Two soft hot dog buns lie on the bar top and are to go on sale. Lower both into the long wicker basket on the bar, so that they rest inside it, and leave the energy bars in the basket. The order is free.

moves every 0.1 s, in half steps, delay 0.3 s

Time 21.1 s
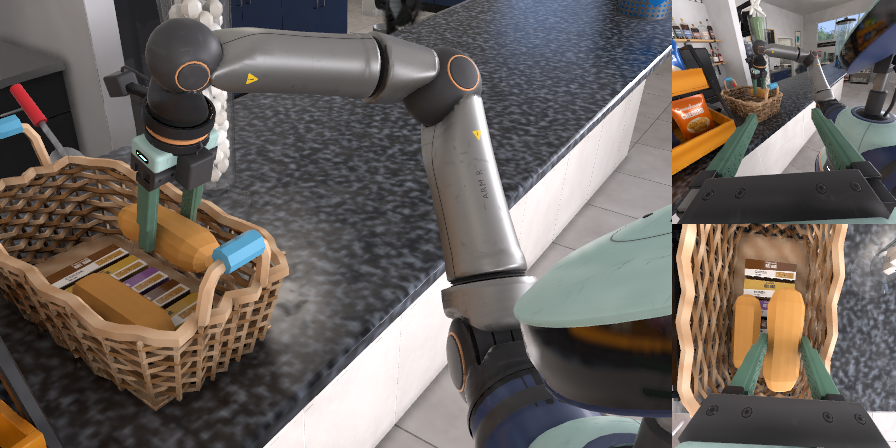C532 R451604413476594522564499577046e528566428 L493576288497507600600499503080e505642221

R499542502
R500524500
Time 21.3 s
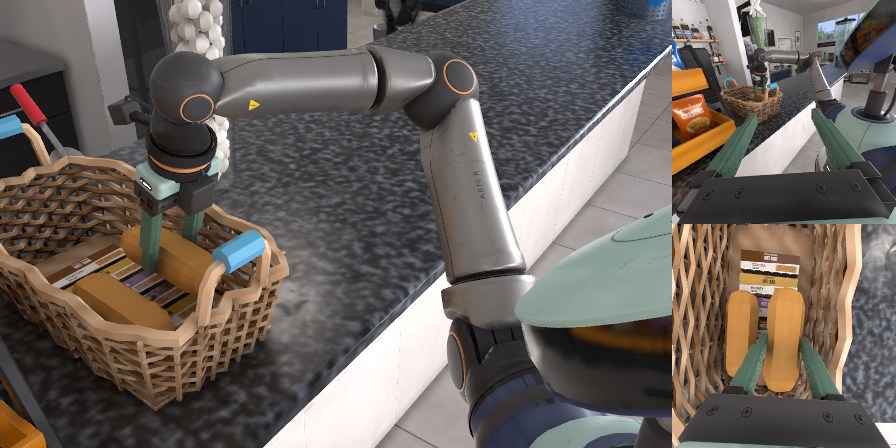C532 R450613413475595521564500577046e528568430 L493576288497507600600499503080e505642221

R500514500500500500517
hold
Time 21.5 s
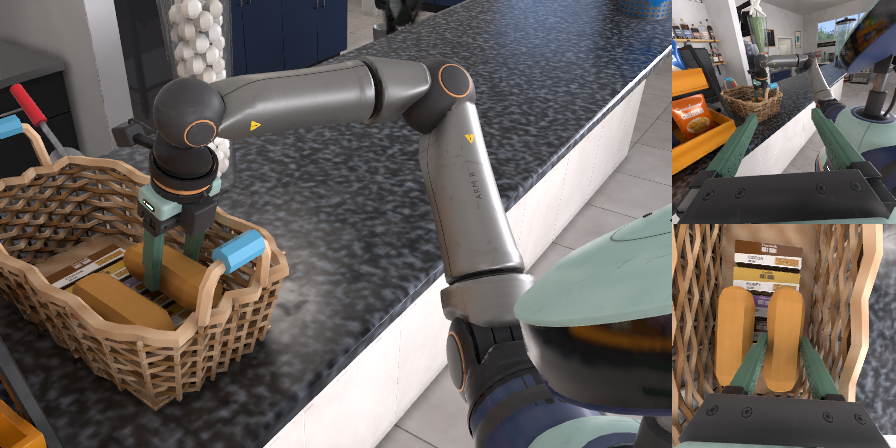C532 R450619414475595521564500577046e528570433 L493576289497507600600499503080e505642221

R500504500
hold
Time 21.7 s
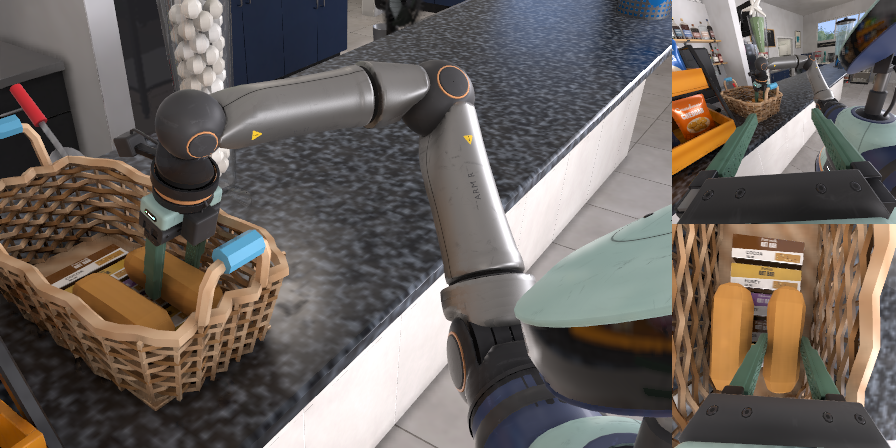C532 R450621414475595521564500577046e528571433 L493576288497507600600499503080e505642221

hold
hold
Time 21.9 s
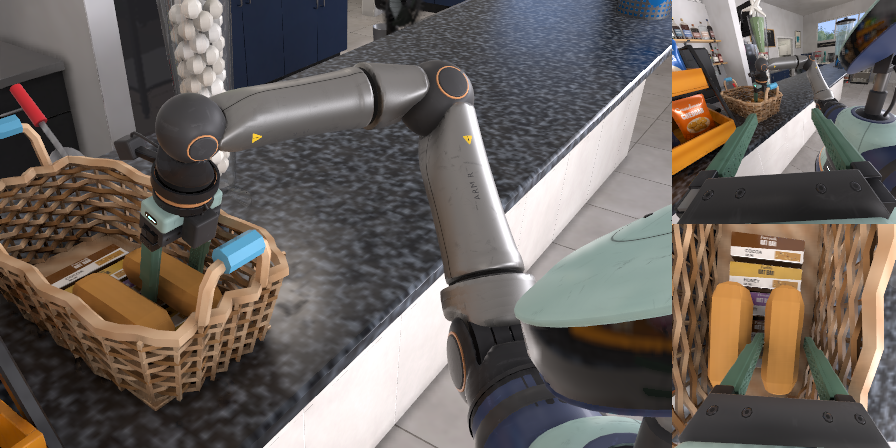C532 R450622414475595521564500577058e528571434 L493576288497507600600499503080e505642221

R501486498
R504468498
R506446495
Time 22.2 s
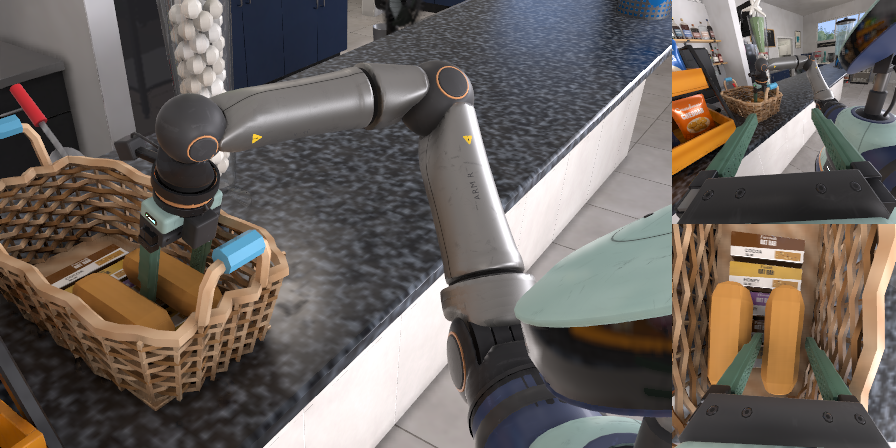C532 R450622414475595521564500577063e528571434 L493576288497507600600499503080e505642221

R509430494
R516418494
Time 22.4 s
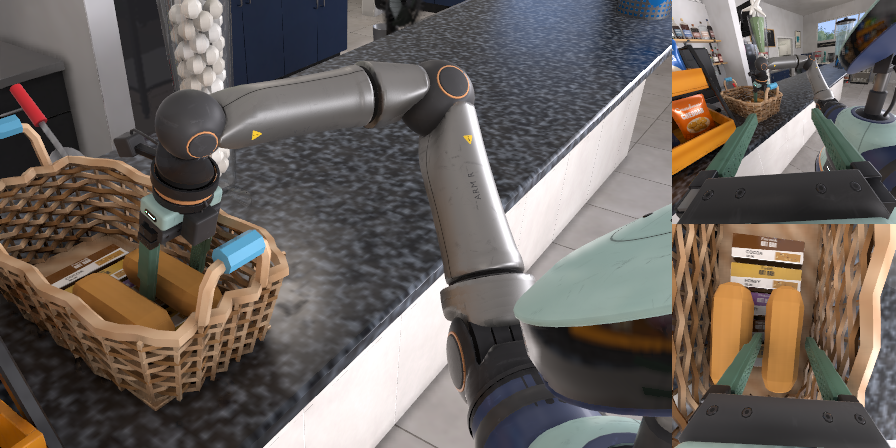C532 R450620413475595521564500577063e528571433 L493576289497507600600499503080e505642221

R526412499502500501517
R536414504
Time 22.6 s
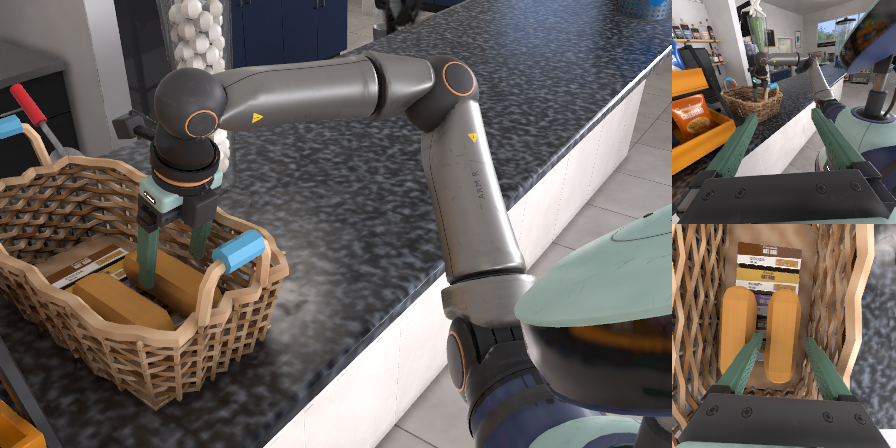C532 R451613413475595521564500577063e529569432 L493576289497507600600499503080e505642221

R545424510
R551436515
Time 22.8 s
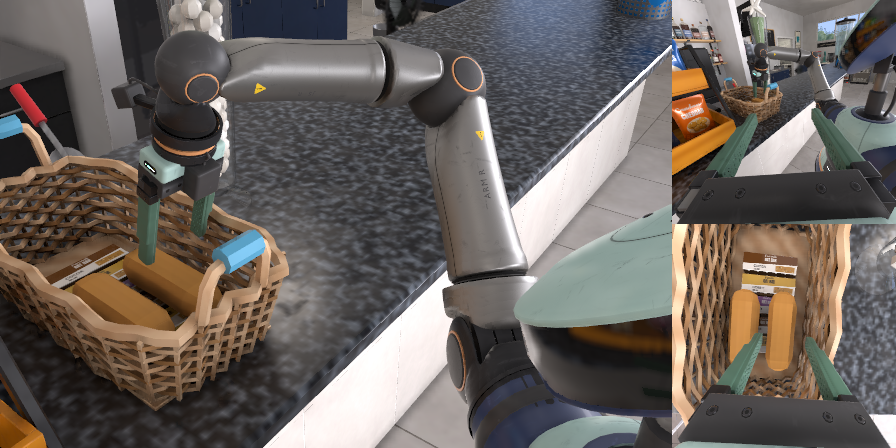C532 R453604412475595520564500577063e530567429 L493576288497507600600499503080e505642221

R551448515e525500503
R541462515501502498500
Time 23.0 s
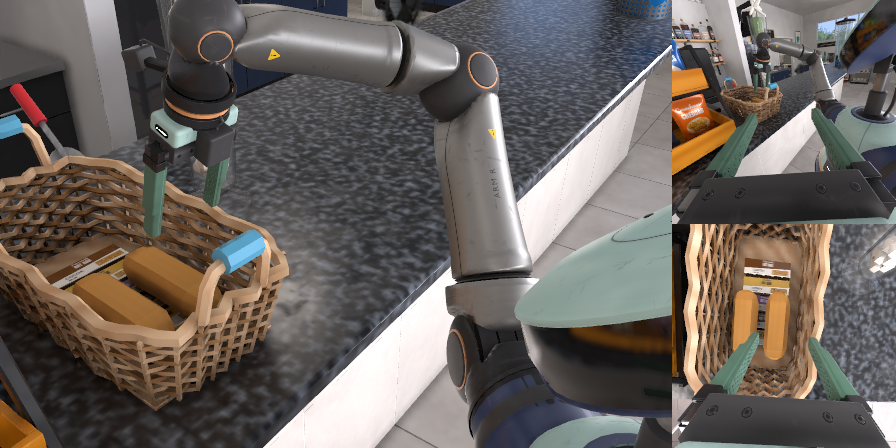C532 R457595413474594521563500577077e533565428 L493576288497507600600499503080e505642221

R526478512
R512490504
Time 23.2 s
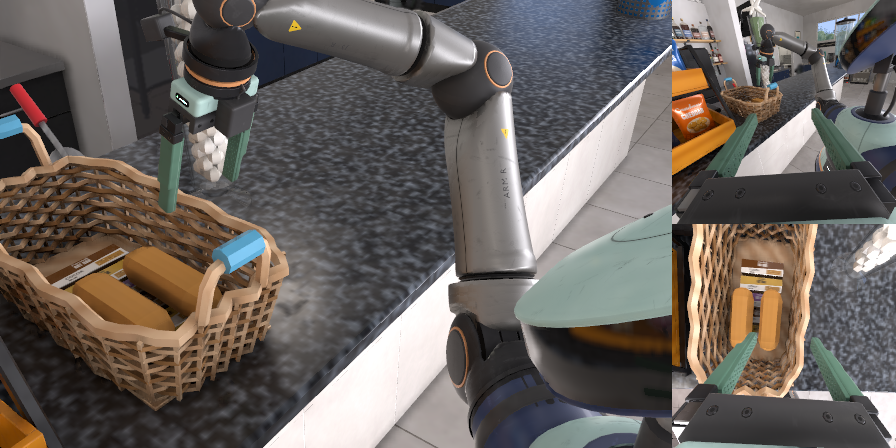C532 R463588415474594521563500577080e536564427 L493576288497507600600499503080e505642221

hold
hold
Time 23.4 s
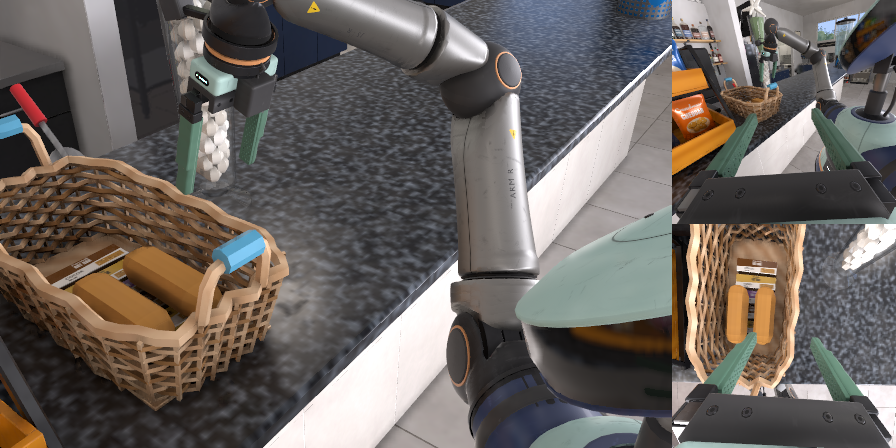C532 R467585416475594521564500577080e539564428 L493576288497507600600499503080e505642221

hold
hold
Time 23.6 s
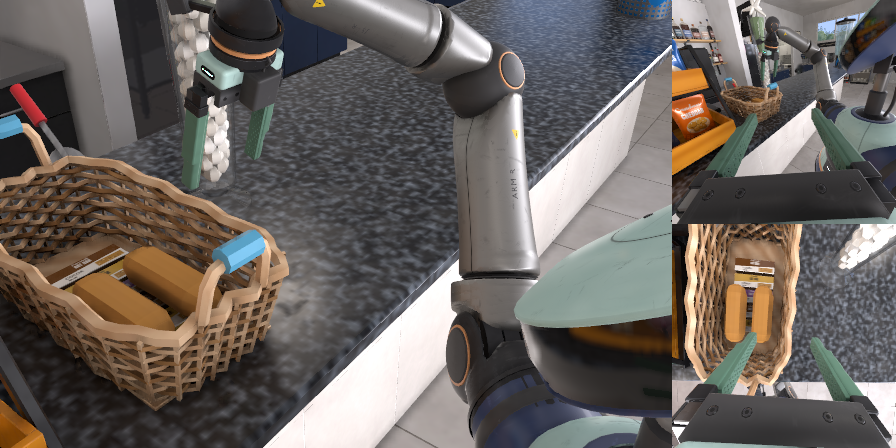C532 R468584416475594521564500577080e540564428 L493576288497507600600499503080e505642221

hold
hold
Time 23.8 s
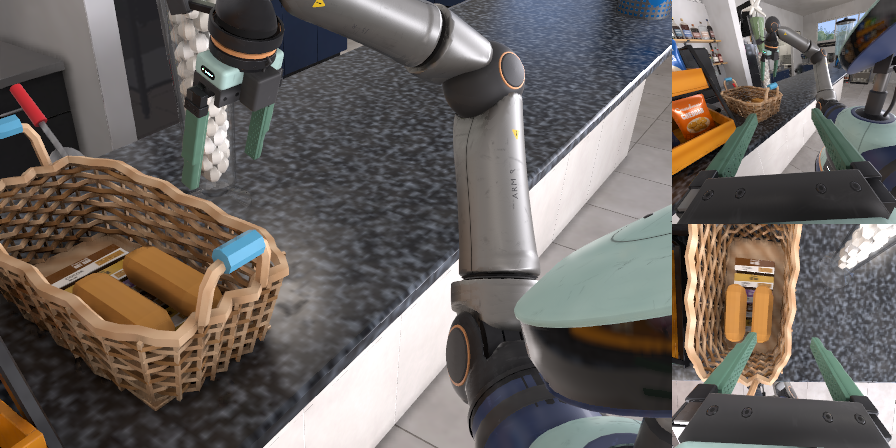C532 R468584416475594521564500577080e540564427 L493576288497507600600499503080e505642221

hold
hold
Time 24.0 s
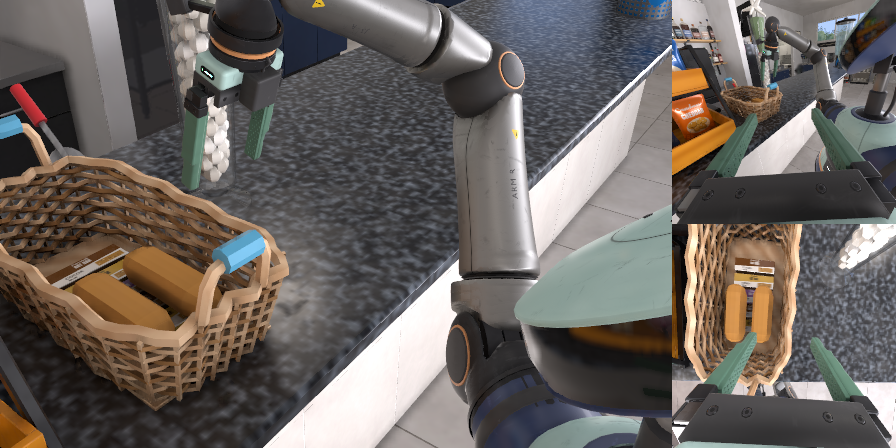C532 R468584416475594521564500577080e540564427 L493576288497507600600499503080e505642221

hold
hold
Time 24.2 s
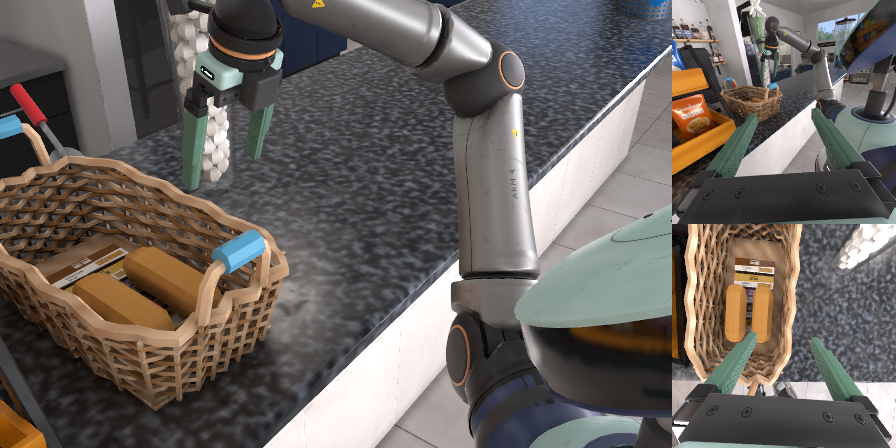C532 R468584416475594521564500577080e539564427 L493576288497507600600499503080e505642221

hold
